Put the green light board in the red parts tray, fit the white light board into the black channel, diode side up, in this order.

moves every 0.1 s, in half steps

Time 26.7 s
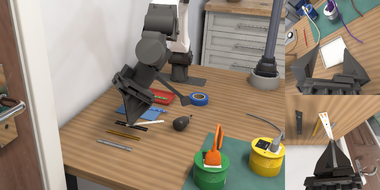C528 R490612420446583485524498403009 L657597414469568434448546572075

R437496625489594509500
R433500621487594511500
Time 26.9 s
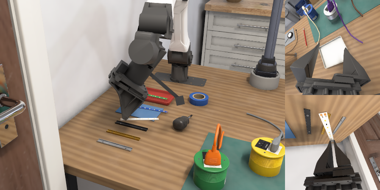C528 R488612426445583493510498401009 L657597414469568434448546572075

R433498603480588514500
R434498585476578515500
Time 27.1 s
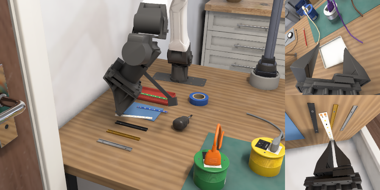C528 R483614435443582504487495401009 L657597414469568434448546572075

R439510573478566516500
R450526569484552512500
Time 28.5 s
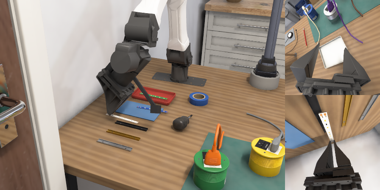C528 R476621446442580515462489408009 L657597414469568434448546572075

R496522498
R499536506495498495500
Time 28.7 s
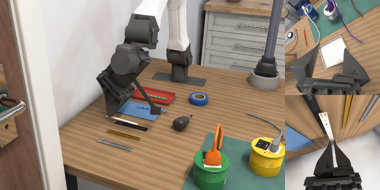C528 R476622446442580514462488408009 L657597414469568434448546572075

R502548514499498492500
R506546515503498492500
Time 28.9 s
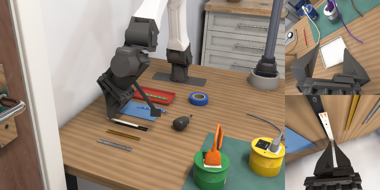C528 R477625447442581514462488408009 L657597414469568434448546572075

R510540519505498491500
R516528532511498491500
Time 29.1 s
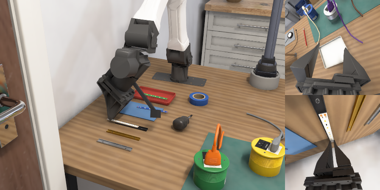C528 R477626448443581513462488408009 L657597414469568434448546572075

R525520547518498488500
R528518556528498487500
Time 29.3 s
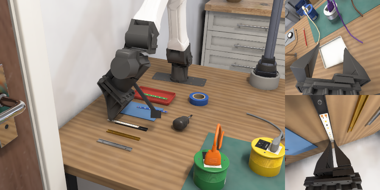C528 R477627448443581513462489408009 L657597414469568434448546572075

R527516560538498486500
R527516560546498483500
R526514555553498480500
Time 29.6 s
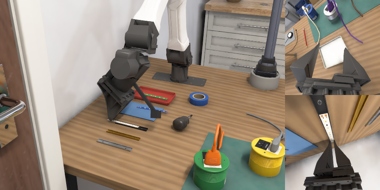C528 R477627448444581515462490408009 L657597414469568434448546572075

R522514549555498480500
R519516545551498480500
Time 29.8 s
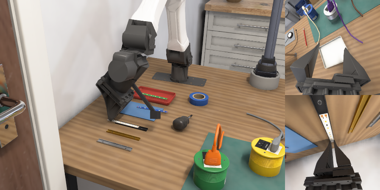C528 R477626448446582520462497408009 L657597414469568434448546572075

R518518538544498483500
R516520534
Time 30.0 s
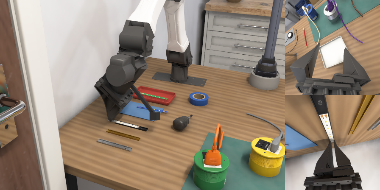C528 R477626448448582523462502407009 L657597414469568434448546572075

R516520532532500488500
hold
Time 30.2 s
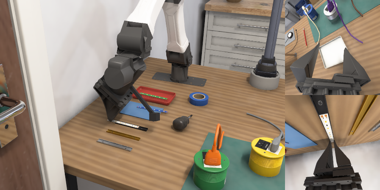C528 R477626448449582527462507408009 L657597414469568434448546572075

hold
R514522532521500492513
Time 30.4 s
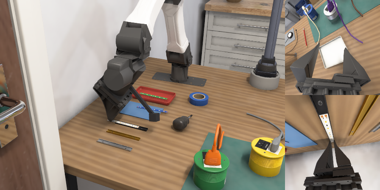C528 R477626448450581529462509408009 L657597414469568434448546572075

hold
hold
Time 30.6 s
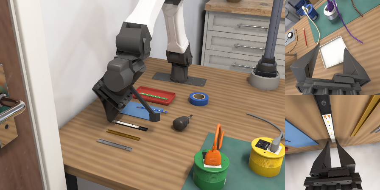C528 R478626449450581530462511408022 L657597414469568434448546572075

hold
R513520524
R516518516511498491500
R517512508507496489500
R510494499497498490500
R501478492491500491500
R488482497489504487500
R478488501490508481500
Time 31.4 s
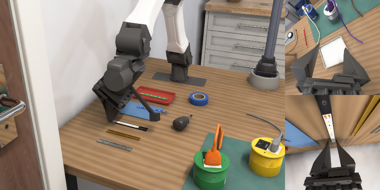C528 R478626449451582530462511408022 L657597414469568434448546572075

R467490506490512483500
R463490510492512485500
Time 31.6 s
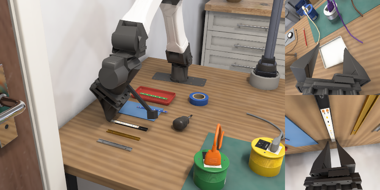C528 R476625449455584529460510409022 L657597414469568434448546572075

R471494507
R486498502497504492500
